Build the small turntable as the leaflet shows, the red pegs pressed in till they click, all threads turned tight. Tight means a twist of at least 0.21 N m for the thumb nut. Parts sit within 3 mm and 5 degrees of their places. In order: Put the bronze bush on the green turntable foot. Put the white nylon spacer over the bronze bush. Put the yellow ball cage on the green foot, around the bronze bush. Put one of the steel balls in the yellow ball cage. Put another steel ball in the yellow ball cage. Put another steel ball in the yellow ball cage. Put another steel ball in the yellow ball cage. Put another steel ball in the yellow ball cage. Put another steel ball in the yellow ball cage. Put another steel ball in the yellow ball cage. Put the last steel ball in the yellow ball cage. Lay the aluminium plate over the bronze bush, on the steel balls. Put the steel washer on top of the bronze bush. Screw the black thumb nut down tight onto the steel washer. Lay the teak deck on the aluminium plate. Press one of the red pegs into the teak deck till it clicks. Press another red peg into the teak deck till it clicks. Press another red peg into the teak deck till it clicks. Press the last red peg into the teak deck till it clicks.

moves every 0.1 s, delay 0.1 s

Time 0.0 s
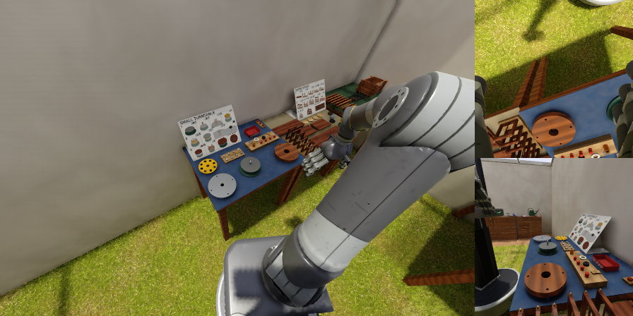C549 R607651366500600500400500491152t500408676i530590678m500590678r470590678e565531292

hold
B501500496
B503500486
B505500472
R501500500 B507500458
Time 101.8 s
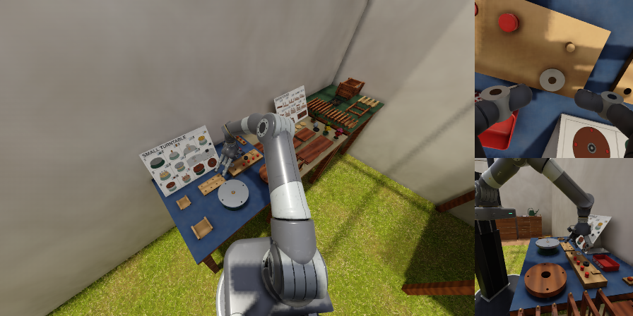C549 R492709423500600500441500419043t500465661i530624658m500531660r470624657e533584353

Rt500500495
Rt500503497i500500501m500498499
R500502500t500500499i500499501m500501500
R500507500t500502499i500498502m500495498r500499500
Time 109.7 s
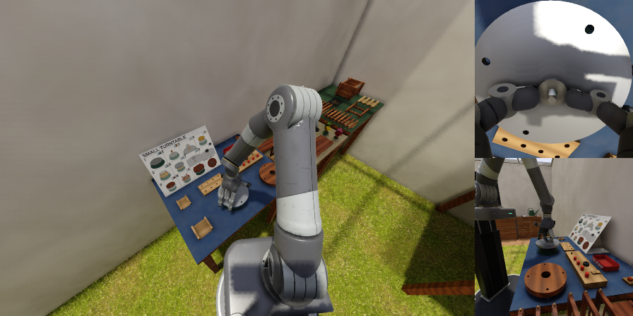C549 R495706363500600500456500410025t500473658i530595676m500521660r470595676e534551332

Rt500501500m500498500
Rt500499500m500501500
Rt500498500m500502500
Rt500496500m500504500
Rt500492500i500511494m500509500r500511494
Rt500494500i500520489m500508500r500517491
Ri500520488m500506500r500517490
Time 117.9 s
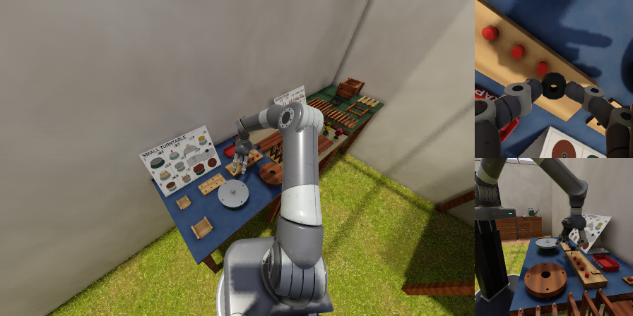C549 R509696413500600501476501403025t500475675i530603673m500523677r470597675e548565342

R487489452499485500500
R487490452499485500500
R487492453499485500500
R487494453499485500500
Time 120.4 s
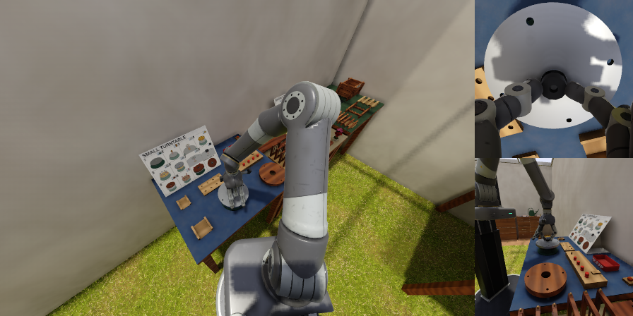C549 R495699363500600500528500404025t500475675i530603674m500523677r470594676e542550330

R500501500500544500500
R499501500500552500500
R499501500500553500500
R499501500500553500500
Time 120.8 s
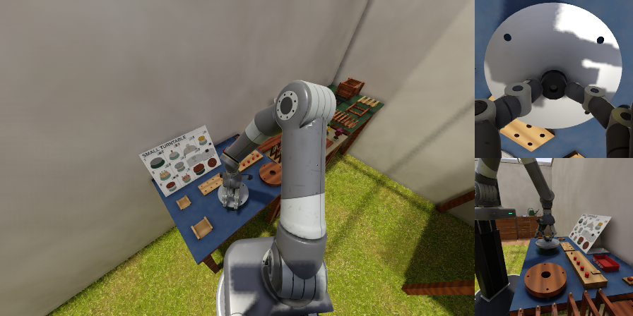C549 R495699363500600501477501403025t500475675i530603674m500523677r470594676e537548328

R499501500500552500500
R499501500500552500500
R499501500500552501500
R499501500500552501500
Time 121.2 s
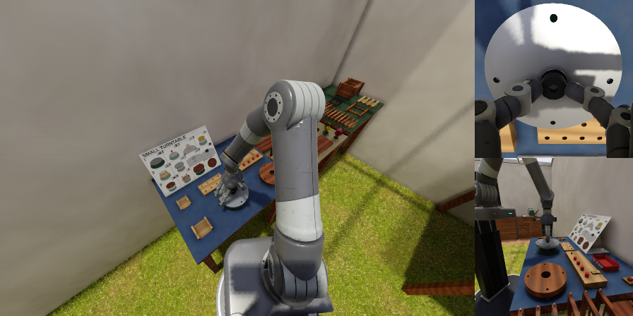C549 R495699364500600501414501449025t500475675i530603674m500523677r470594676e530546325

R499501500499552500500
R499501500499552500500
R499501500500552500500
R499501500500552500500
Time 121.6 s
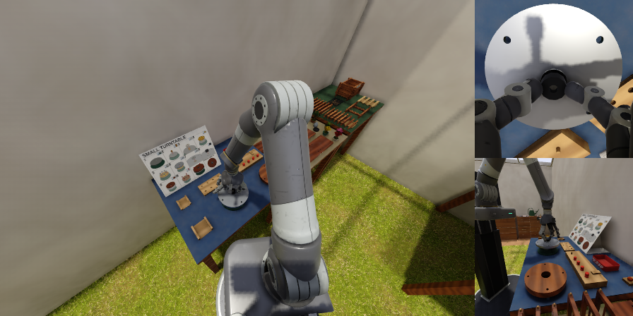C549 R495699364500600500403500526025t500475675i530603674m500522677r470594676e523545322

R499501500500552500500
R499501500500552500500
R499501500500553500500
R499501500500552500500
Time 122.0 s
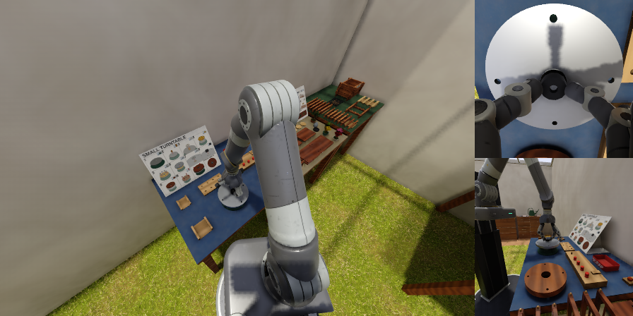C549 R496699364500600500451500587025t500475675i530603674m500523677r470594676e515544319

R499501500501552500500
R499501500501552500500
R499501500500552500500
R499501501500552500500
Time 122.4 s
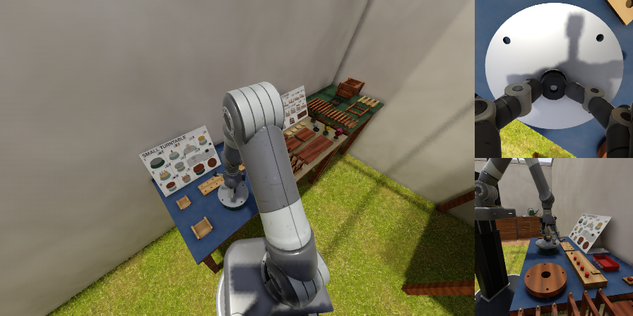C549 R496699364500600500528500596025t500475675i530603674m500523677r470594676e508544316

R499501501500553500500
R499501500500553500500
R499501500501552500500
R499501500501552500500
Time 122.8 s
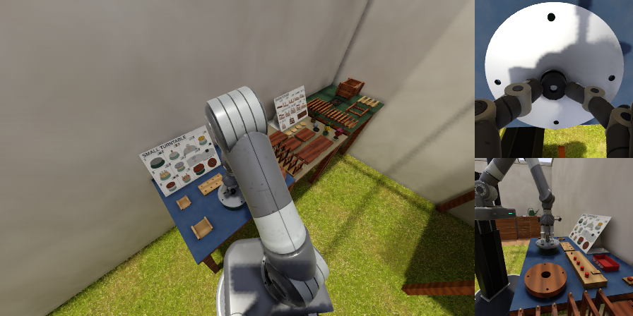C549 R496699363500600500589500546025t500475675i530603674m500523677r470594676e500546313

R499501500500552500500
R500501500500552500500
R500501500500552500500
R500501500500552499500
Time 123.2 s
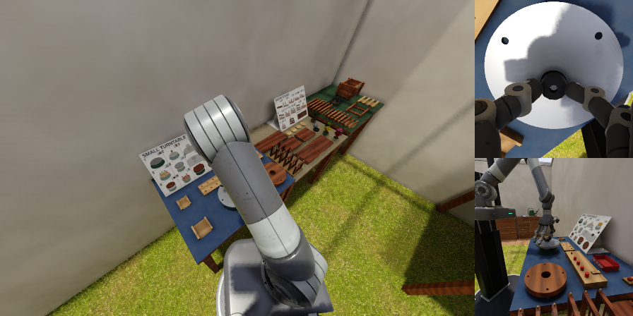C549 R496699363499600500595501469024t500475675i530603674m500523677r470594676e491548308

R500501500500553499500
R499501500500553500500
R500501500500552500500
R500501500500552500500
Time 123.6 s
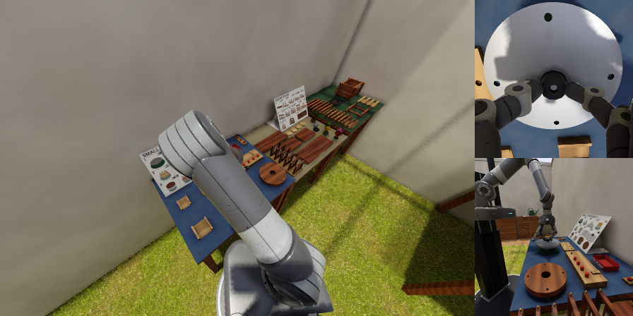C549 R496699363500600500544500410024t500475675i530603674m500523677r470594676e480553303

R499501500500549500500
R499501500500530500500
R500501500500510500500
hold
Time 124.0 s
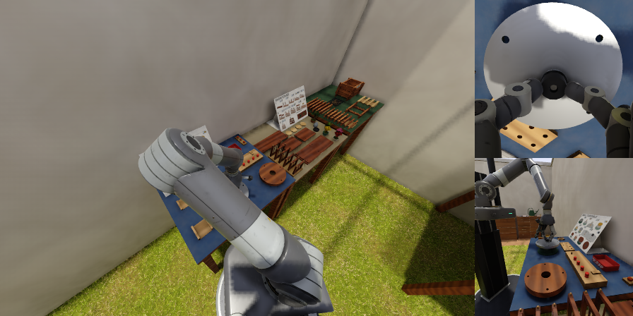C549 R495699363500600500481500402024t500475675i530603674m500523677r470594676e471559299

hold
R500500500t500508497i500503498m500487496
R500500500500499500500t500501500i500501500m500499500
R500500500500495500500t500498500m500501500
R500500500500487500500t500497500m500502500
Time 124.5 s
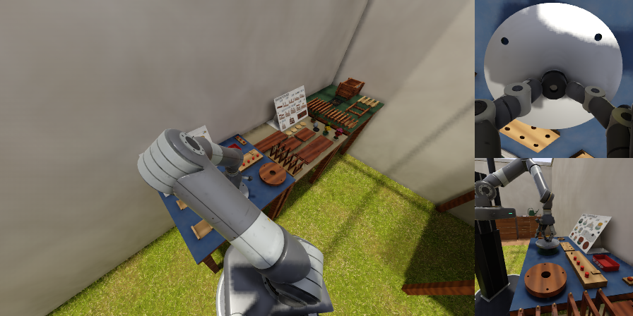C549 R495699363500600501481500402027t500474676i530602674m500524678r470594676e471559299

R500500499500470500500t500496500m500503500
R500500500500455500500t500496500i500506496m500505500r500509496
R501500500500449500500t500496500i500514491r500519490
R501499500500448500500r500520489
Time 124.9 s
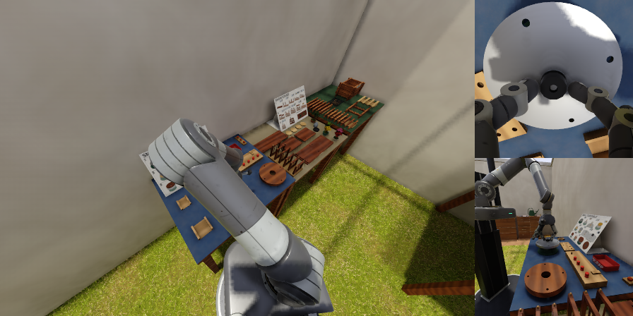C549 R495700363500600500532500405035t500470676i530606672m500528678r470599674e477555302

R500499500500447500500i500512491r500516489
R500500500500448500500i500510492m500501500r500512490
R500500501500448500500i500508493r500509492
R500499501500448500500r500507494
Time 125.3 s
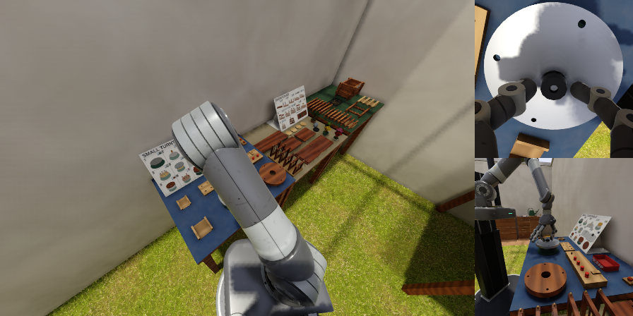C549 R496700363500600501591500459039t500467676i530621660m500530678r470619661e487550307

R500499500499448500500
R500500500499448500500
R500500500500449500500i500501499
R500500500500449501500
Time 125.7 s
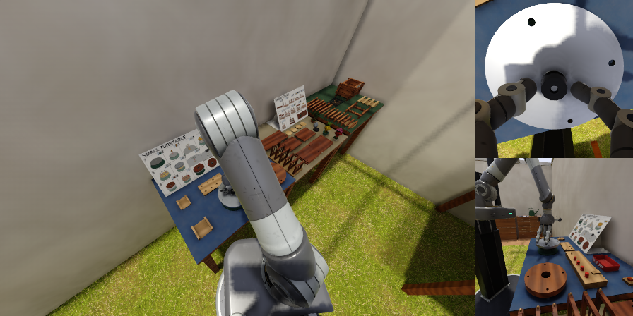C549 R495699363500600500588499547040t500467676i530624657m500530678r470624657e499546312

R500500500500448500500
R500500501500448500500
R500499500499449500500
R500499500500448500500
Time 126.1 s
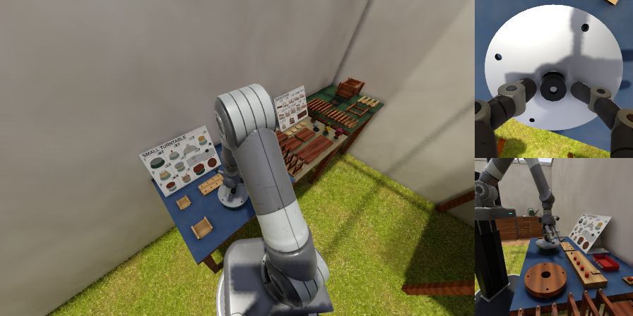C549 R495699364500600500537500593040t500467676i530625657m500530678r470624657e505545315

R500500500500448500500
R500501500499448500500
R500500500499449500500
R501500500500449500500
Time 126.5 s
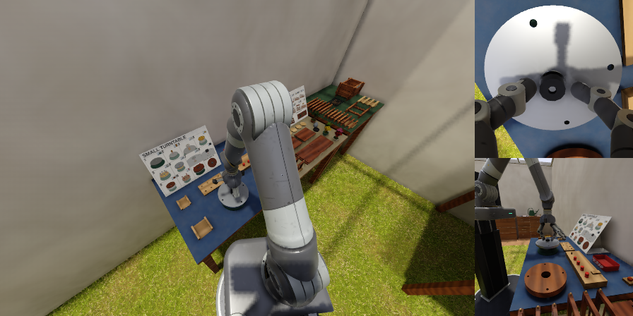C549 R495699364500600500458500591040t500467676i530625657m500530678r470624657e513544318

R500500499500448501500
R500500499500448500500
R500500500500448500500
R500500500500448500500
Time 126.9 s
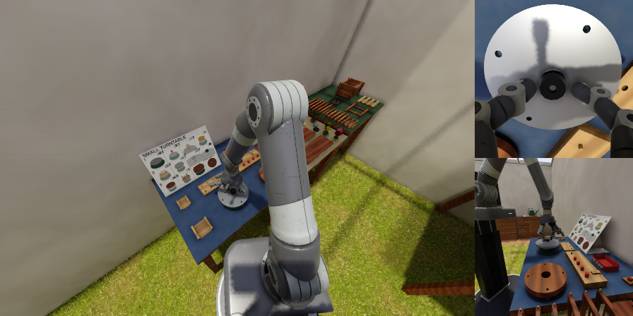C549 R495699363500600501405500532040t500467676i530625657m500530678r470624657e521544321

R500500500500449500500
R500500499500449500500
R500500500500448500500
R501500500500448500500
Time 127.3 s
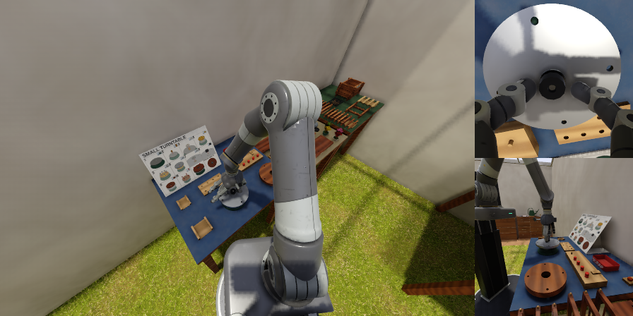C549 R495699363500600501411500454040t500467676i530625657m500530678r470624657e529546325

R501500500500449500500
R500500500500448500500
R500500500500448500500
R500500500500449500500
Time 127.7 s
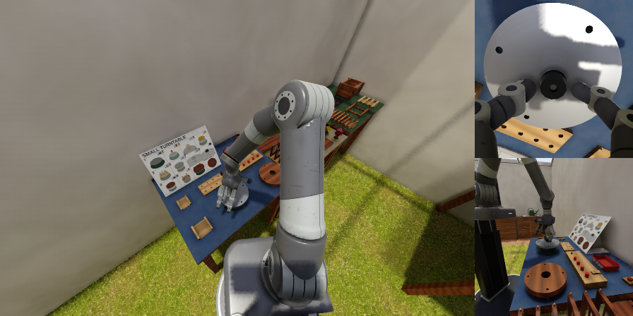C549 R495699363500600500473500404040t500467676i530625657m500530678r470624657e537548328

R501500500500448500500
R500500500500452500500
R500500500500471500500
R500500500500490500500
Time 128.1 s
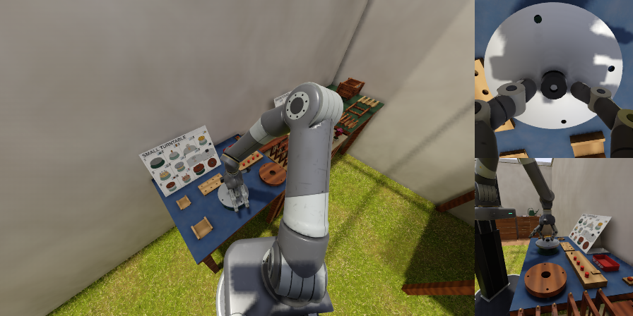C549 R495699363500600500544500410040t500467676i530625657m500530678r470624657e544551331

hold
hold
Rt500504500m500496500
Rt500505500
Rm500496500
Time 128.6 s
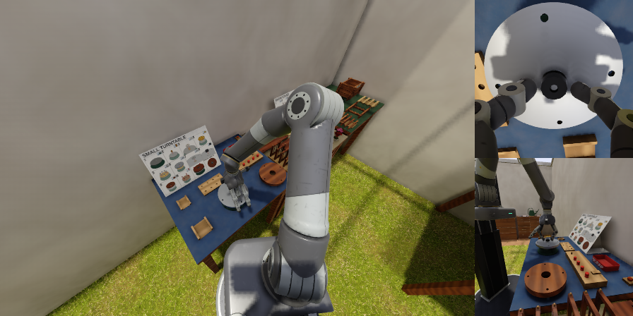C549 R495699363500600500547500412039t500468676i530625657m500530678r470624657e545551331

Rt500505500m500496500
Rt500504500m500496500
Rt500505500m500496500
Rt500503499i500499501m500495499
Rt500509497i500495505m500486495r500496504
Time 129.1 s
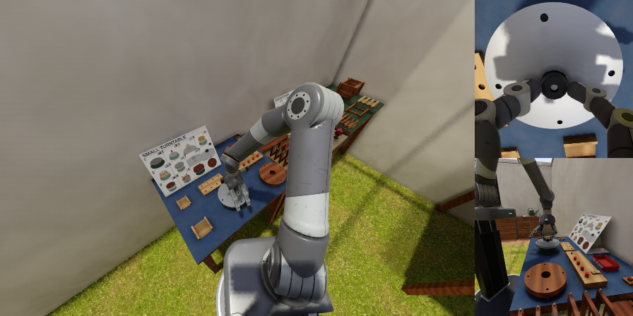C549 R495699363500600500547500412028t500473676i530625657m500525678r470624657e545551331

Rt500515494i500493506m500476490r500493506
Rt500516494i500493506m500475490r500492506
R500499500500504500500t500517494i500492506m500474490r500492506
R500499500500523500500i500492506r500492506
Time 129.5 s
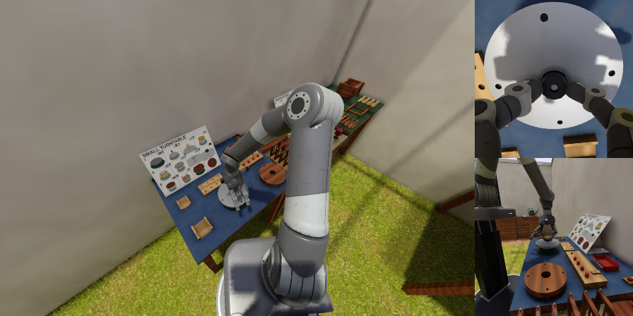C549 R495699363500600500546500411025t500475675i530618663m500523677r470617663e545551331

R500500500500543500500i500492506m500475490r500492505
R500500500500552500500i500492505r500492505
R500499500500553500500i500492505r500492505
R500499500500553500500i500493504r500492505
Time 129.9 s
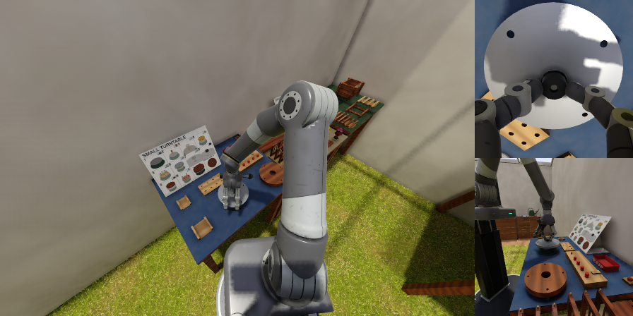C549 R495700363500600500483500401025t500475675i530608670m500523677r470608669e540549329

R499500499499553500500i500493504r500492505e479494492
R499500499499553500500r500492504
R499499500500553500500i500495502
R499500500500553500500
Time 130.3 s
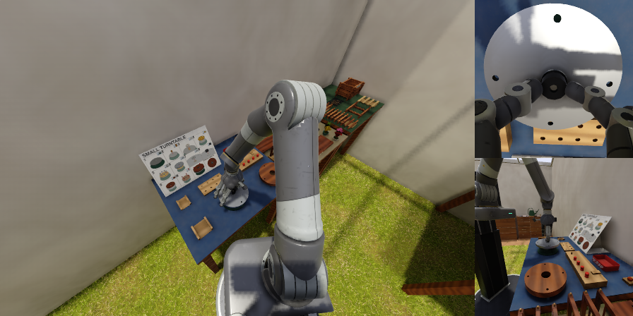C549 R495699363500600500416500445025t500475675i530601674m500523677r470598675e532546326

R499500500500553500500i500497501r500497501
R499499500500552500500i500496502
R499499500500552500500
R499500500500553500500
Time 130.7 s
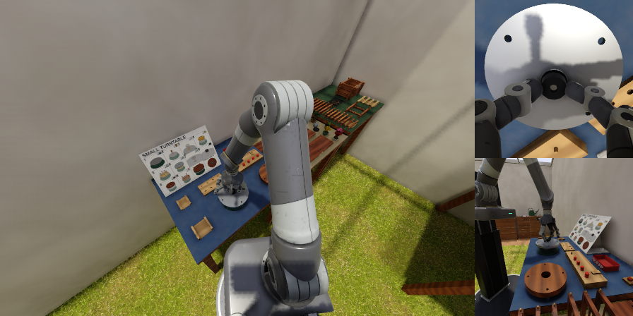C549 R496699364500600500403500523025t500474675i530596676m500523677r470595676e524545323

R499500500500553500500
R499500500500553500500
R499500500500553500500
R499500500500553500500
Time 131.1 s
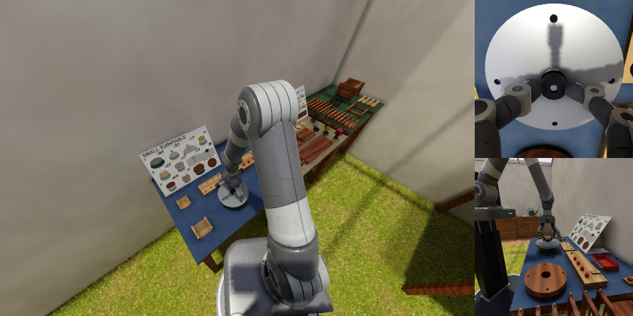C549 R496699363500600500451500587025t500474675i530594677m500523677r470594676e516544320

R499500501500553500500
R499500501501553500500
R499500500501552500500
R499500500500552500500
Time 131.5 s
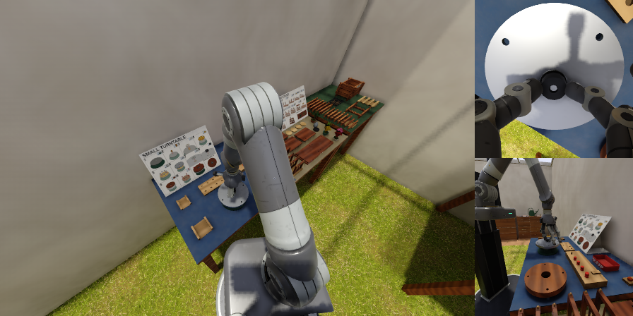C549 R496700363500600500531500595025t500475675i530594677m500523677r470594676e508545316

R499500501500553500500
R499500501501553500500
R500500500501553500500
R500500500500553500500
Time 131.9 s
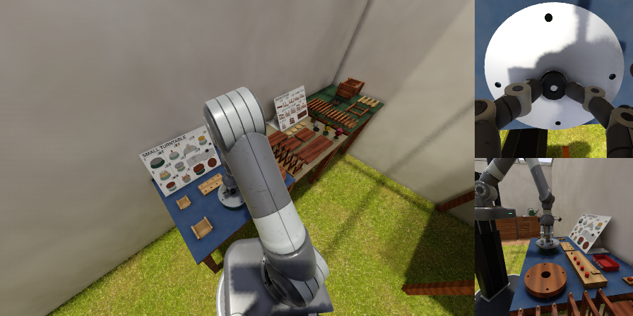C549 R496700363500600500590500543025t500475675i530594677m500523677r470594676e500546313

R500500501500553500500
R500500500500553500500
R500500500500553500500
R500500500500553499500
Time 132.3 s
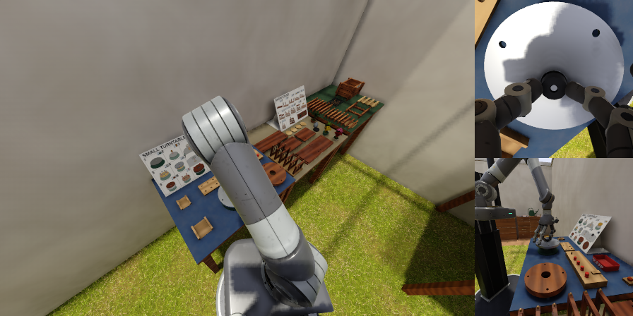C549 R496700363499600500593501463025t500475675i530594677m500523677r470594676e491548309

R500500500500553499500
R500500500500553500500
R500500500500552500500
R500500500500552500500
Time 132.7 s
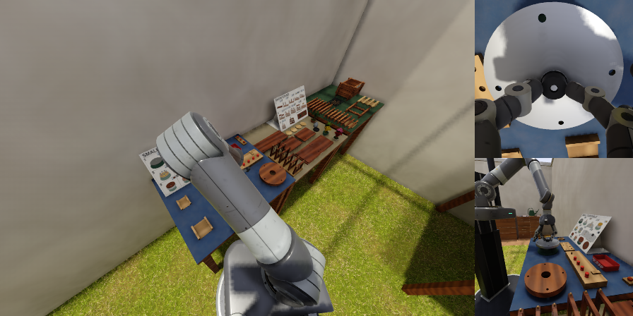C549 R495700363499600500536500407025t500475675i530594677m500523677r470594676e480553303

R500500500500549499500
R500500500500530499500
R500500500500510500500
hold
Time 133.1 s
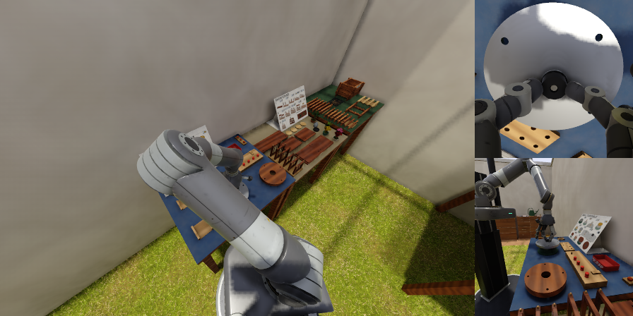C549 R496700363500600501479501402025t500475675i530594677m500523677r470594676e471560299

hold
R500499499t500509497m500487496
R500499499500499500500t500501500m500499500
R500499500500494500500t500499500m500501500
R500499500500486500500t500497500m500502500
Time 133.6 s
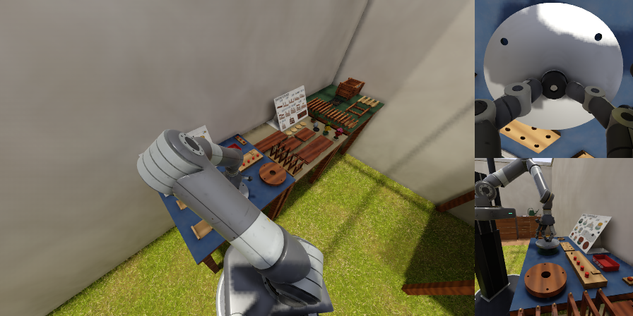C549 R495700363500600501480501402026t500474676i530594677m500524678r470594676e471559299

R500500500499470500500t500497500m500503500
R501500500499456500500t500495500i500509496m500504500r500509496
R501499500500449500500i500517491m500504500r500519490
R501499500500448500500i500517490r500520489
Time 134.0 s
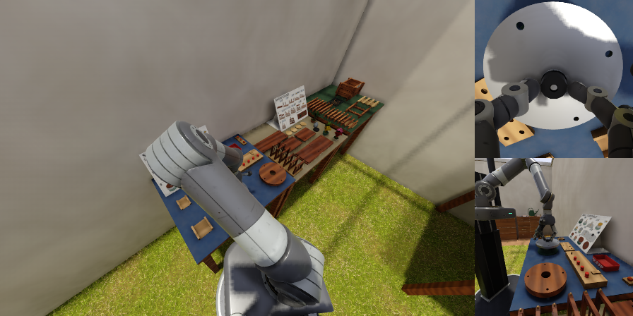C549 R495700363500600500523500403034t500470676i530596676m500527678r470596676e477556302

R500500500500448500500i500515490r500516489
R500500500500448500500i500513490m500501500r500512491
R500499500500448500500i500512491r500509492
R500499500500448501500i500508493
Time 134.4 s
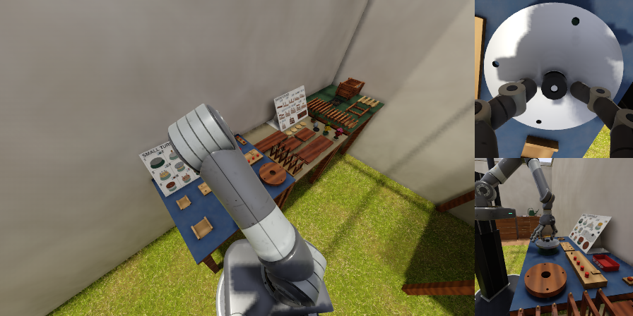C549 R496700363501600500586500449039t500468676i530616664m500530678r470618663e487550306

R500500501500448501500r500502498
R501500501500448500500i500502498r500503497
R500500500500448500500r500503497
R500500500500448500500r500505496
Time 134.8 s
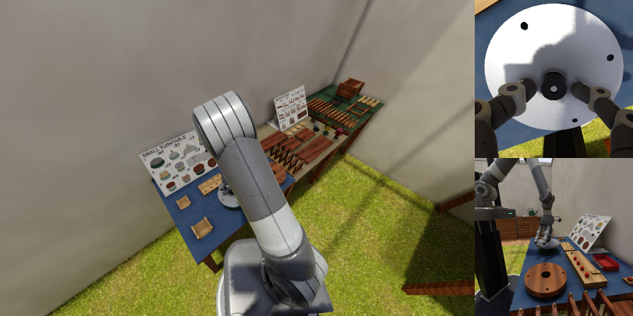C549 R496699364500600500596500528039t500468676i530624657m500530678r470620661e496546311

R500500500499448500500r500503497
R500500500499448500500
R500500500500449500500r500505496
R500500500500449500500r500503497
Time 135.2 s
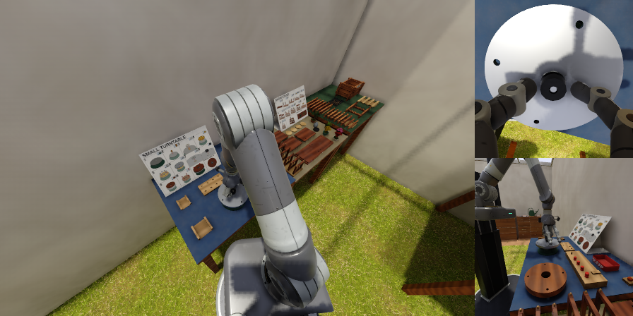C549 R495700364500600500546500589039t500468676i530625657m500530678r470619662e505545315

R500499500500448500500
R500500500500448500500r500505496
R500500500499449500500r500505496
R500500500499448500500
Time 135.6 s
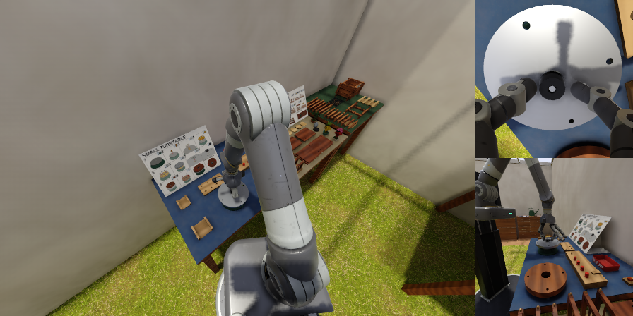C549 R495699364500600501467499595039t500468676i530625657m500530678r470619662e513544318

R500500500500448500500r500504497
R500500499500449500500
R500500499500449500500
R500500500500448500500
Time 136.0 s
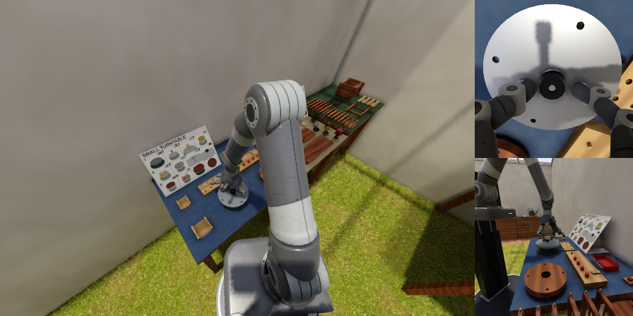C549 R495699364500600501409500542039t500468676i530625657m500530678r470624657e521544322

R500500500499448500500
R501500500499448500500
R501500500500448500500
R500500499500449500500
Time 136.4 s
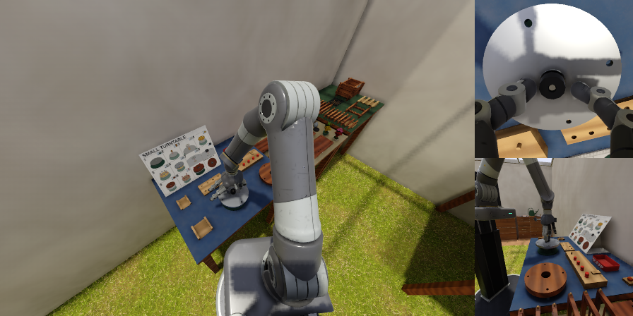C549 R495699363500600500407500463039t500468676i530625657m500530678r470624658e529546325

R500500499500449500500
R500500500500448500500
R501500500500448500500
R500501500500448500500
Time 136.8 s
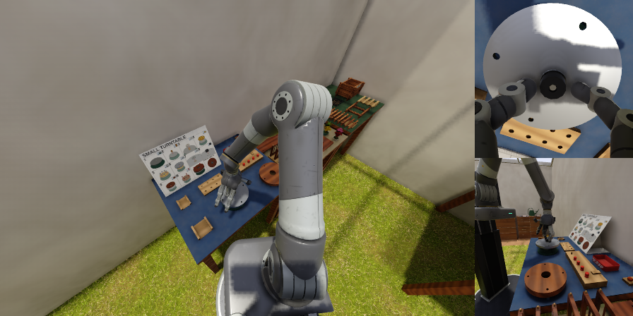C549 R495699363500600500463500407039t500468676i530625657m500530678r470624658e537548328

R500501500500448500500
R500500501500452500500
R501500500500471500500
R500500500
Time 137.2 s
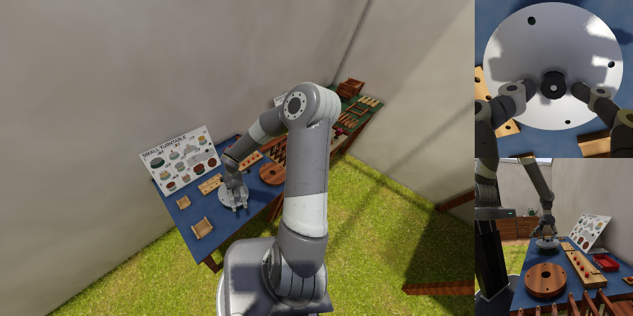C549 R495700363500600500539500408039t500468676i530625657m500530678r470624658e544551331

R499500500500499500500
R500500500
hold
hold
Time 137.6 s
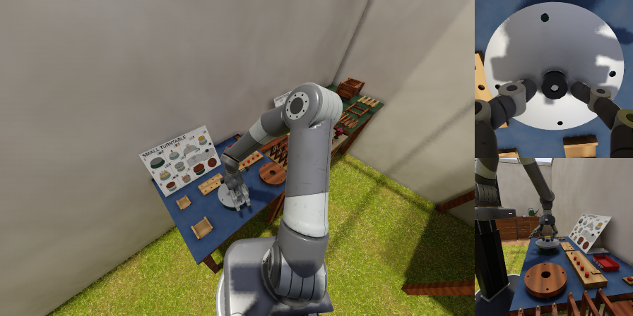C549 R495700363500600500547500412039t500468676i530625657m500530678r470624658e545551331

hold
Rt500505500m500495500
hold
Rt500505500m500495500
Rt500505500m500495500
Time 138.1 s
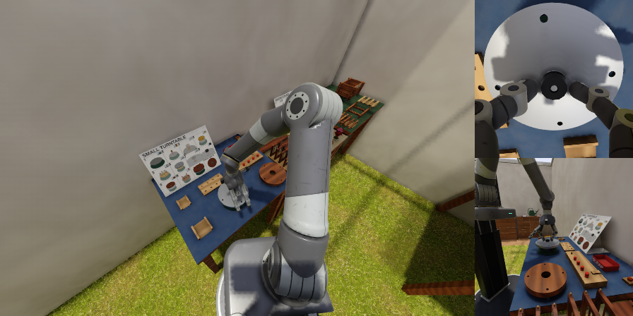C549 R495700363500600500547500412033t500470676i530625657m500527678r470624658e545551331

Rt500505500m500495500
Rt500503499m500496499
Rt500508497i500495505m500486495r500498502
Rt500515494i500493506m500477490r500494505
R500500500500512500500t500517494i500493506m500474489r500491508
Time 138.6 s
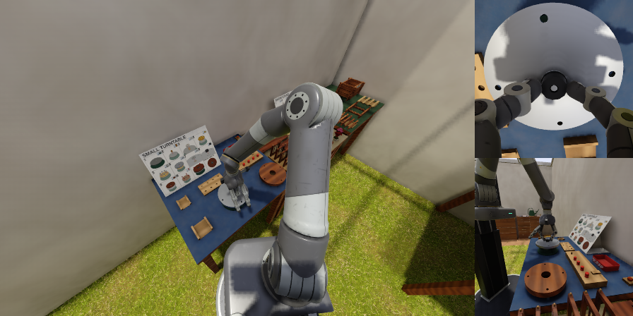C549 R496700363500600500547500412027t500474676i530624657m500525678r470623658e545551331

R500499500500534500500t500517494i500492506m500474490r500491507
R499499500500549500500i500492506r500492506
R499499500500553500500i500492506r500494504
R499499500500553501500i500492505r500498502
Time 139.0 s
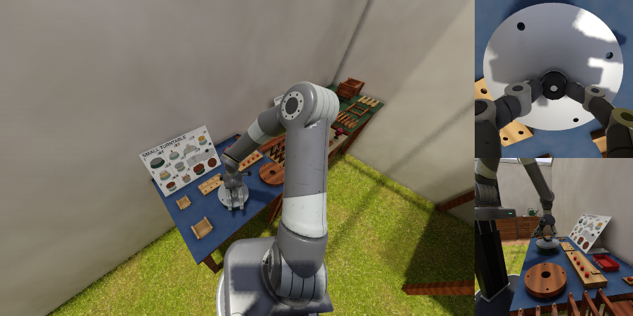C549 R495700363500600500504500400025t500475675i530614665m500523678r470611668e541550330

R499499500500553500500i500492505
R499499500500553500500i500492505r500501499
R499500500500553500500i500492504r500499500
R499499500500553500500r500497502
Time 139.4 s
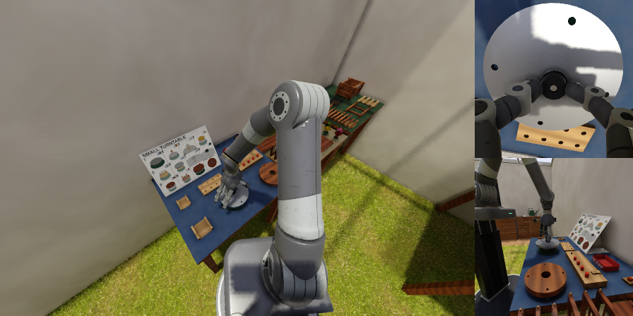C549 R495700363500600500430500429025t500474675i530605672m500523678r470608670e533547327

R499499500500553500500i500496502r500495503
R499500500500553500500i500495502r500495503
R499500500500553500500r500498501
R499499500500553500500r500498501e479497492
